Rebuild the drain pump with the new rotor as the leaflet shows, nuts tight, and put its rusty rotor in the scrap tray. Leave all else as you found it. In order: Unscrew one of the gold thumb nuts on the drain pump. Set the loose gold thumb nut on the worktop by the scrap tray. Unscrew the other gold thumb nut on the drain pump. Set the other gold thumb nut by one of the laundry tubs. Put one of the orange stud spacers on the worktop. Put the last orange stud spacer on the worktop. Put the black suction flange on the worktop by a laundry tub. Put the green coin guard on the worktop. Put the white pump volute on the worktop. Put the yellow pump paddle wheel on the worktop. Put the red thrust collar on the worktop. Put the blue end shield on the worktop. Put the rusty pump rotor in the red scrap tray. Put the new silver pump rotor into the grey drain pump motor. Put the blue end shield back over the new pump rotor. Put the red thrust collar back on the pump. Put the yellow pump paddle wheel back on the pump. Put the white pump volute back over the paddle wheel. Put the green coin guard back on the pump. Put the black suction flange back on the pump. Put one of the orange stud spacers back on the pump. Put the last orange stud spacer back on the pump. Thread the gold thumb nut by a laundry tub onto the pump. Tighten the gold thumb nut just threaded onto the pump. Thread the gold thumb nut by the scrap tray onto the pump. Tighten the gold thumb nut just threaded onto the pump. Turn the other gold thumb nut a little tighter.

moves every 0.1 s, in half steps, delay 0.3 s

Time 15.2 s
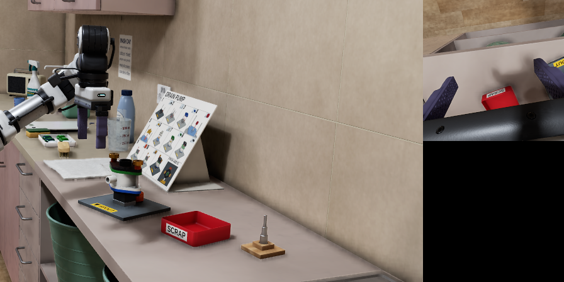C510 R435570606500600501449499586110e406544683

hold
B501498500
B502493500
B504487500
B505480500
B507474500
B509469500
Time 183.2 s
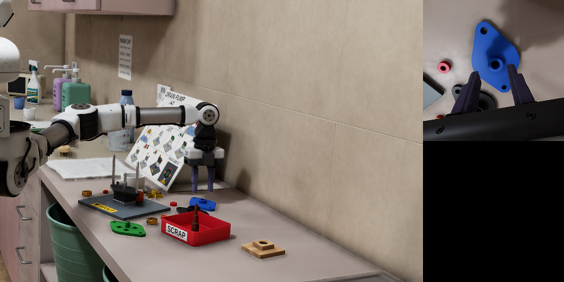C510 R500622704500600499593501536038e415569675

hold
R500508500
R500516500
R500520502
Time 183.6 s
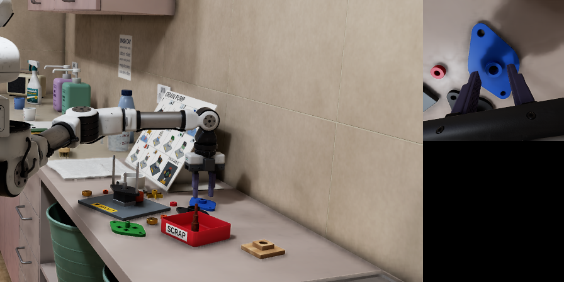C510 R500625704500600500593500536038e415570675

R500516502500500500462
R500510500
hold
hold
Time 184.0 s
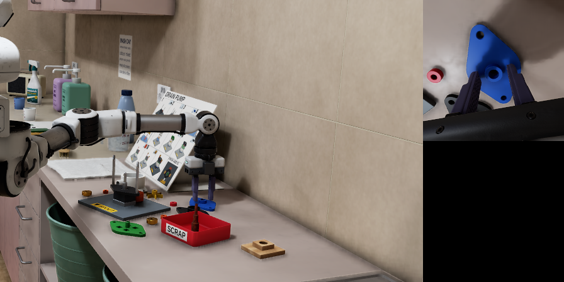C510 R500628705500600500593500536038e415572675

hold
hold
hold
hold
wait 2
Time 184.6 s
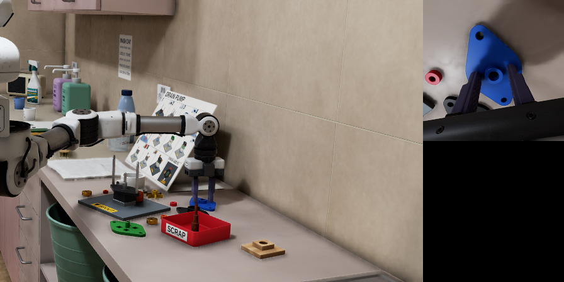C510 R500629705500600500593500536038e415572675

R500492500
R500480500
R500456500
R498434499
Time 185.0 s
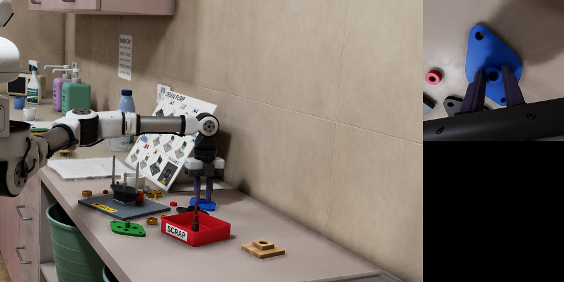C510 R500629705500600500593500536024e415572675

R484418494500496500500
R467416490500494500500
R442428482500490500500
R422444476498486500500
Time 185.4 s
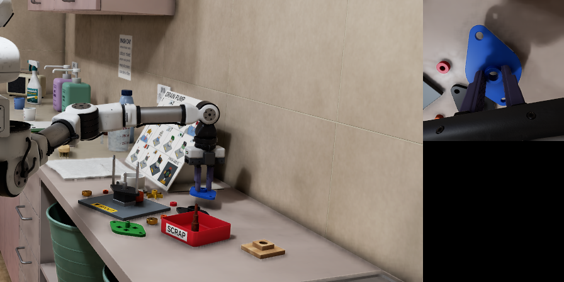C510 R500618704500600500593500537024e415568675

R413452474498484500500
R413454472498484500500
R413454472498486500500
R413454472498486500500
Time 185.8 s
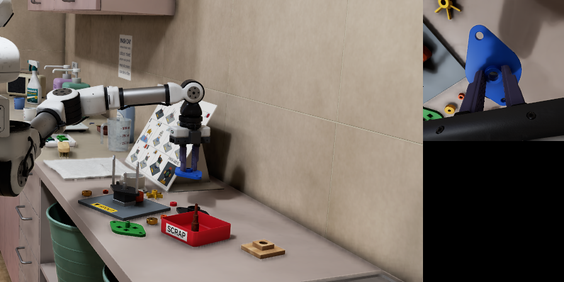C510 R486604700500600500590500545024e403559675

R413456472498484500500e416478486
R413456472498484500500e417480482
R415456474498486500500e422478476
R419460475500486502500e425480473
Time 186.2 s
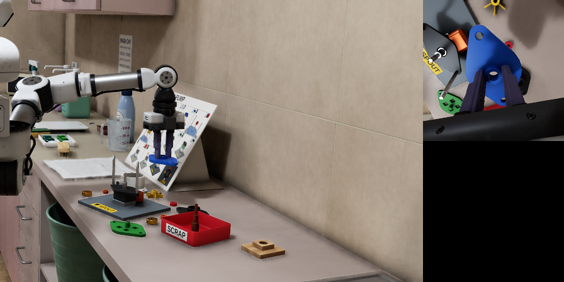C510 R467594694500600500584499554024e383552674

R433480478500488502500
R449502484498490500500
R471518491
R487524497
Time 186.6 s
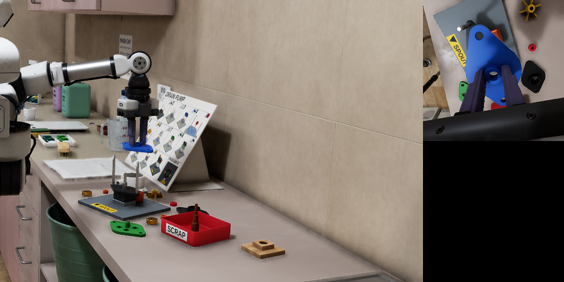C510 R449585689500600501578499563024e366547669

R496518501
R500506500
hold
hold
